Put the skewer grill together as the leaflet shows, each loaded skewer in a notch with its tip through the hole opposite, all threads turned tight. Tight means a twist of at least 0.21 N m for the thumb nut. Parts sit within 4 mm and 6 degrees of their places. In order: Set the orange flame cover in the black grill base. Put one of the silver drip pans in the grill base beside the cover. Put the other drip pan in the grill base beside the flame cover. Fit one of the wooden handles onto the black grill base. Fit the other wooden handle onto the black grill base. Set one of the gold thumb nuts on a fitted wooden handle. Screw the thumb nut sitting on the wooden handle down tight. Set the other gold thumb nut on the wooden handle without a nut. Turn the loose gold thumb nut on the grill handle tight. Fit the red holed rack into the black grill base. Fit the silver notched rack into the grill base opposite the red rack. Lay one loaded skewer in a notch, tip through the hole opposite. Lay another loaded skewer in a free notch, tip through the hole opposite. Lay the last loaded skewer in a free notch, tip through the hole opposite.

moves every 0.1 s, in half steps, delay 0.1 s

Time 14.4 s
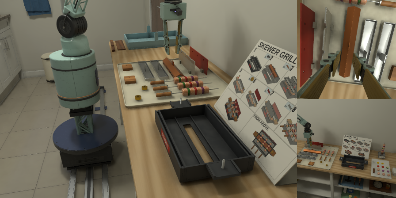C527 R533594579500600500402500482040e455427612

R499502482
R498506465
R496520465
R498534477500500500480
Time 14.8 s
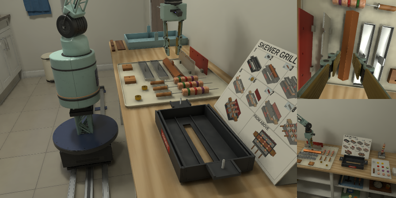C527 R532595575500600500402500482040e456427610

R498542487
R499540496
R500536500
R500530500
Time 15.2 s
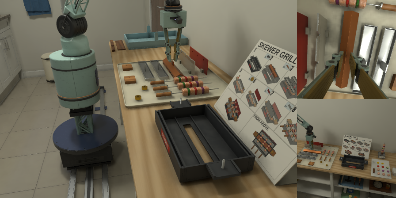C527 R532604573500600500402500482020e460431606

R500518500
hold
hold
R500500500500500500480
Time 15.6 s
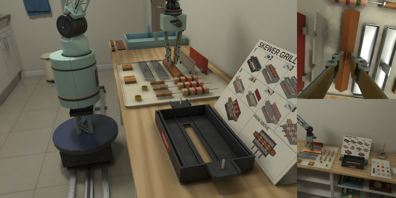C527 R532607573500600500402500482020e463433605

hold
hold
hold
hold
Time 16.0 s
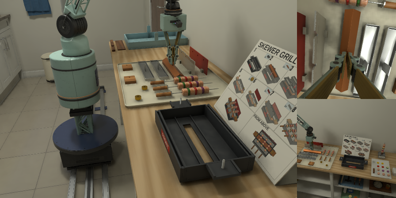C527 R532607573500600500402500482003e463433605

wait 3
R500482500
R496462497
R484440489
R470430476
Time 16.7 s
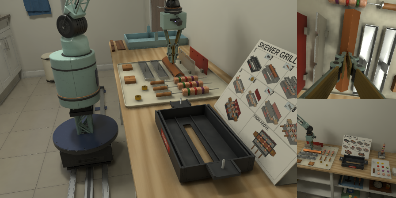C527 R532603572500600500402500482003e460431606

R446426460
R430432447500498500500
R424442444
R431454451
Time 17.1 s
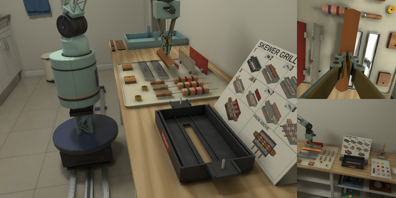C527 R521589565501600500402501482003e445423607

R448468462
R468478476
R484490489
R496496497
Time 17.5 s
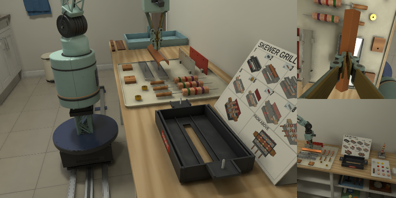C527 R510581556501600501402502481003e435419606

hold
hold
hold
B500497500
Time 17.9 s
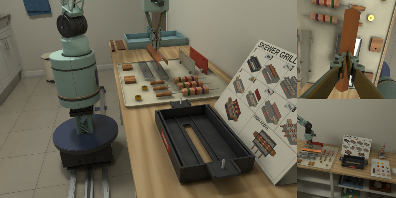C527 R509581556500600500402500481003e435419607

B500491500
B500483500
B500476500
B500470500
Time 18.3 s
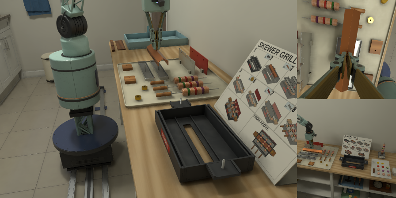C527 R510581553500600499402500481003e436419603

B500464501
B500458501
B500453501
B500448500
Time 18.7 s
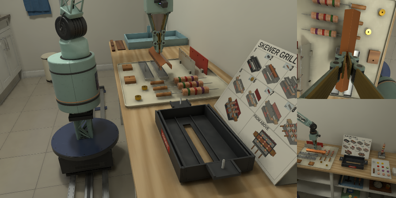C527 R513581538500600500402500481003e438419589

B500444500
B500440501
B500437501
B500435501
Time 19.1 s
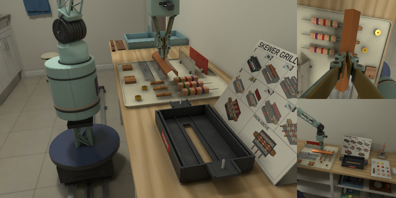C527 R517581515500600500402500481003e443419565

B500433501
B499431501
B499430500
B500430500
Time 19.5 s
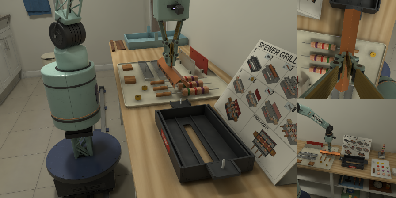C527 R523581487500600500402500481003e448419537

B500432501
B499433501
B499435501
B500438501
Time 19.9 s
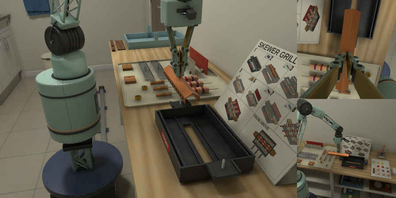C527 R528581458500600500402500481003e454419508

B500442501
B499446500
B499450500
B500455501
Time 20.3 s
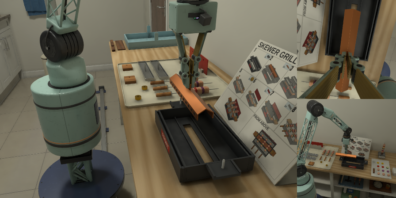C527 R533581433500600500402500480003e459419483

B500461501
B500467500
B500473500
B499479500
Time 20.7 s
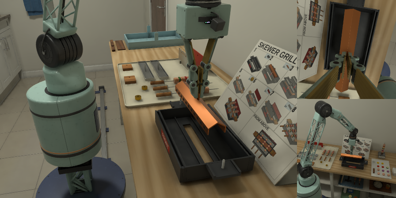C527 R537581416500600500402500480003e462419466

B499486500
B500493500
hold
hold
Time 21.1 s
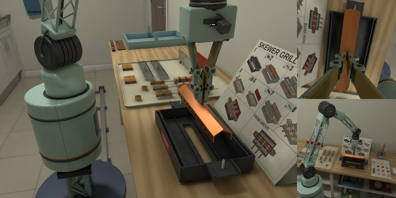C527 R538581410500600500402500480003e463419460

hold
hold
R500502500
R498518498
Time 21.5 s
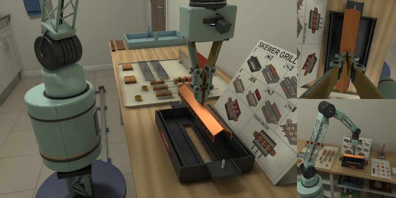C527 R538581410500600500402500480003e463419460

R495536495500502500500
R493548495
R493552495
R496550497498502500500
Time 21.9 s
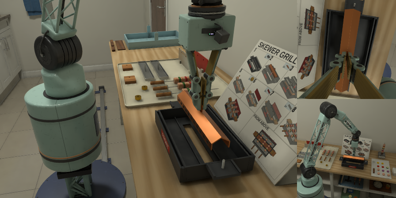C527 R537587409500600500402500481003e466421457

R498546500
R500548502
R500548500
R500540500
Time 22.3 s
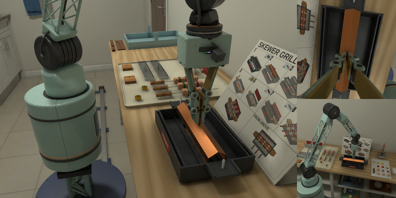C527 R536599409500600499402500482003e472425453

R498528500
R498514500
R500504500
hold
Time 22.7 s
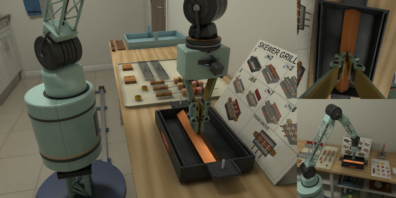C527 R536605409500600500402500482003e476427450

hold
R500502500500500500519
hold
hold
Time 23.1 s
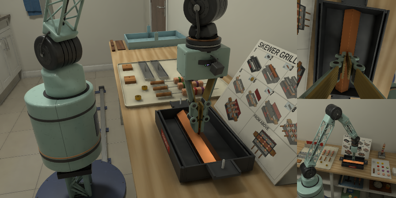C527 R536605409500600499402500482006e476427450

hold
hold
hold
R500488500
R500470500
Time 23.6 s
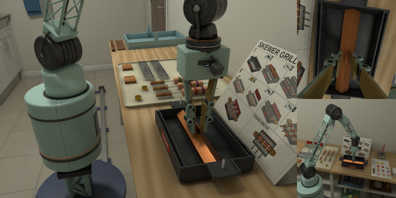C527 R536606409500600499402500482025e476428450

R496450513
R491436537
R482438568500500500515
R475456597
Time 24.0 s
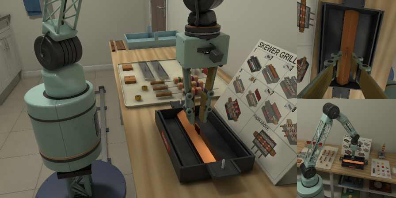C527 R535596412501600499402500482025e470423456

R471478617
R468490624
R468498622
R468502624
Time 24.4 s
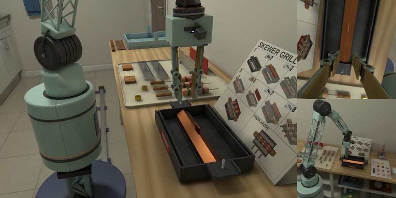C527 R530589435501600497402501482040e459415471

R468502624
R468500624
R468502624
R468502622
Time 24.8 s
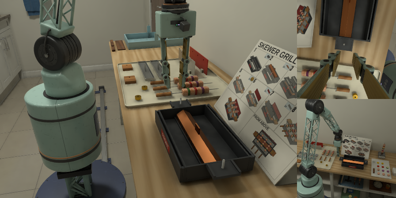C527 R523589462501600496402500482040e452412484

R469502618
R470500613
R471502609
R473502607
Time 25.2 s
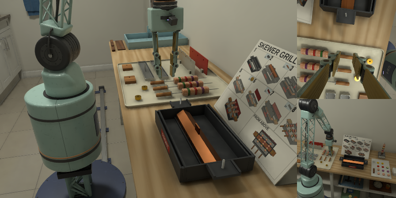C527 R516590487501600496402500482040e446410494

R474502605
R474502605
R474502605510500504500
R474502605
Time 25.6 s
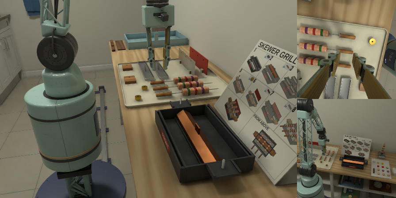C527 R511590509501600496402501482040e442409502

R474502605
R474502605
R474502605
R474502605
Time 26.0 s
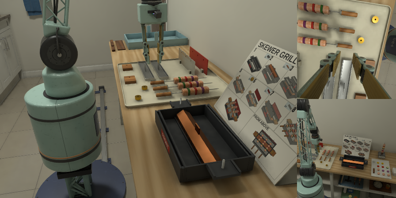C527 R505590532501600497402500482040e441409509

R473502607
R473502609
R471506607
R474516605
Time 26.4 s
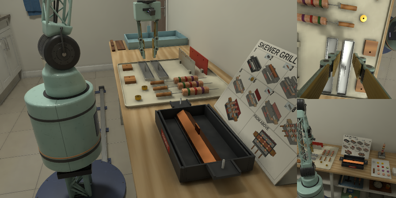C527 R499590554501600497402500482040e441410518

R478528592
R485536560
R493534527
R499522508
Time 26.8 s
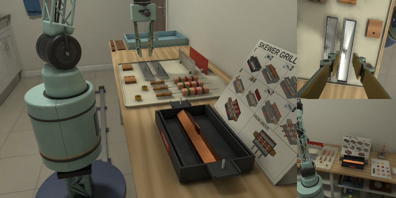C527 R494595572501600497402500482040e445413529

R502508502506502501500
hold
hold
R500500500
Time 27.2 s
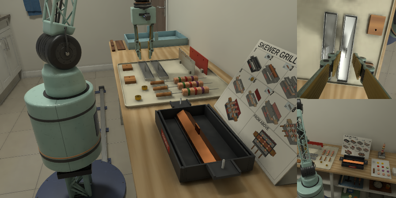C527 R494598573500600500401500483040e447414531

R500500500500500500480
R500510500
R500526502
R500536502
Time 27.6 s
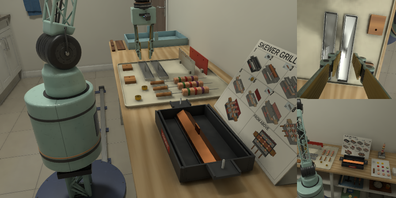C527 R494598573500600500401500483040e447414531

R500536502
R500532500
R500528500
R500518500
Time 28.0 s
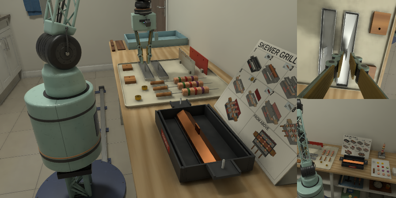C527 R494606574500600500401500483020e453417537

hold
hold
R500500500500500500480
hold
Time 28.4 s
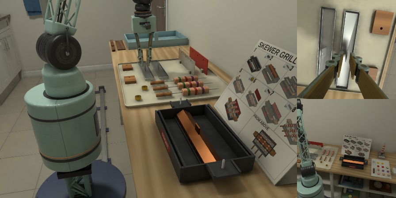C527 R494608574500600500401500483020e455418538

hold
hold
hold
hold
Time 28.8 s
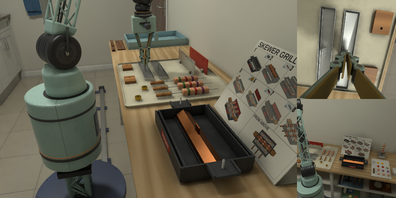C527 R494608574500600500401500483003e455418538

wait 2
R500480500
R503458494
R513440470
R526436442
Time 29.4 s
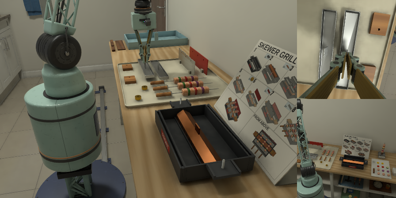C527 R495602572500600500401500483003e452416535

R531448414
R534466398
R533480392
R527484391
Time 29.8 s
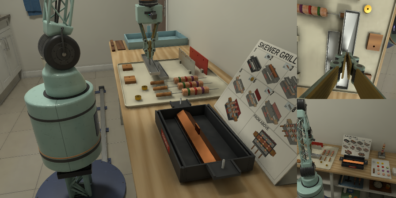C527 R502593554499600503402499483003e445411519

R521488392
R515490391
R513490393
R510490394492498499500
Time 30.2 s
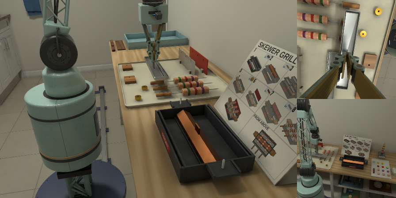C527 R506590531499600503401500483003e442409508

R508490396
R506492397
R504492397
R502494397
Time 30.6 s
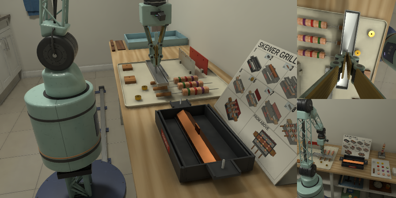C527 R508588509500600503402500482003e439408500

R500494396
R502494397
R502494397
R502496397
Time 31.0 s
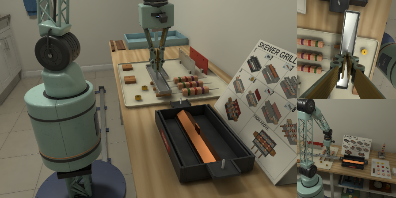C527 R508586487500600503402501482003e437408494

R502496395
R503496391
R505498389
R508498382
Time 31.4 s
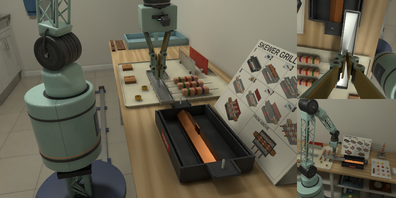C527 R509585465500600503402501482003e438408487

R511498376
R516498371
R522500372
R528502373
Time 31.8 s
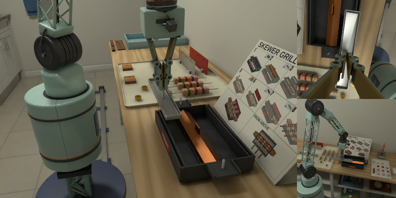C527 R512584439500600503402501482003e444410477

R534504374
R536512385
R538526399
R528536432
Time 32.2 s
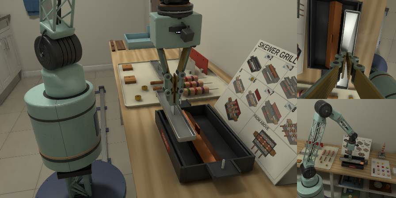C527 R519586413499600503402500482003e453415463

R516538464494498499500
R506526489
hold
hold
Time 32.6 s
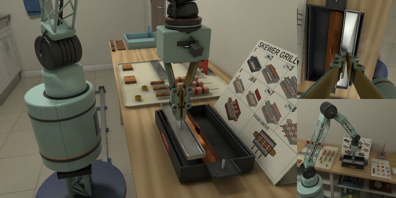C527 R522592406500600500402500481003e461420455

hold
R500518498
R502536498
R502552498
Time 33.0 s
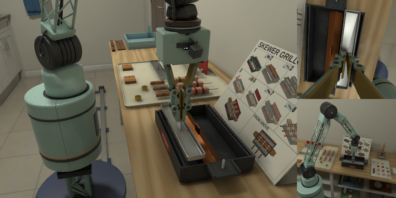C527 R522595406500600500402500481003e461420454

R500554500
R500546500
R500532500
R500514500
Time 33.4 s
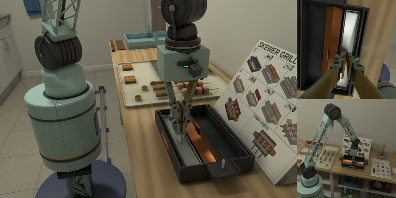C527 R522605406500600500402500481003e468424449

hold
R500500500
hold
R498500500500500500510
R500500500500500500509
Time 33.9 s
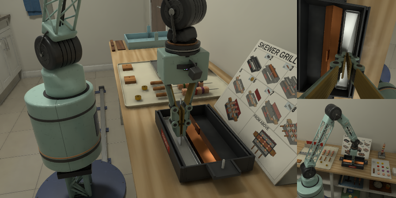C527 R522607406500600500402500481003e470425448

hold
hold
R498498500
R500482502
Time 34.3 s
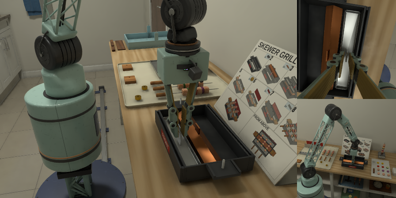C527 R522607406500600500402500481015e470425448

R497462506500498500500
R491446529500484500500
R482442558500470500525
R474456593500454500500
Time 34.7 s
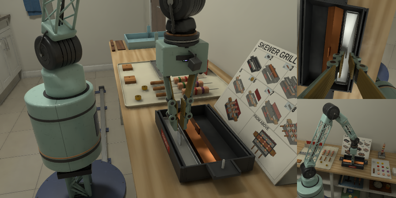C527 R521600408500600500403500476015e464421453

R470474613502440500500
R472486623502434500500
R474488625502432502500
R480490626504432503500
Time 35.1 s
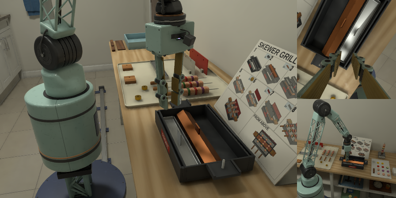C527 R516593431501600498420500440040e454414469

R484490627506434503500
R489492624506436501500
R491494620508436501500
R494496615508440501500
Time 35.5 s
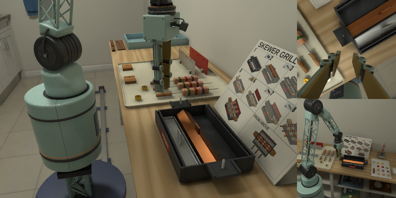C527 R512590457501600497458497409040e446410483

R497496611508442501500
R499496609508444501500
R501496608508444501500
R501498608508444501500
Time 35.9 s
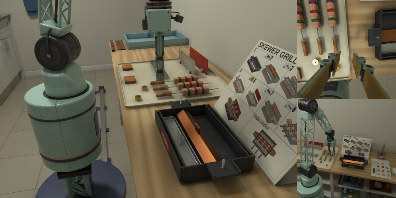C527 R511589481501600497500497400040e442409492

R501498610508444501500
R503500610508444501500
R505500609508444501500
R505500609508442503500
